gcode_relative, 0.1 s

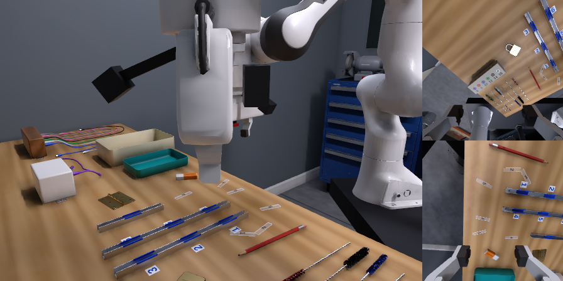R 530 -130 167, -5 11 -99, 67 74 5, 60. L 566 268 263, 0 0 -100, 0 -100 0, 80. Camera 552 550 358, 5 -96 -29, -100 -5 -2

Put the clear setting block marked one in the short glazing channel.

T1 G91 G1 X-1.2 Y14.9 Z-5.1 A0.4 B0.2 C-4.4 S60.0
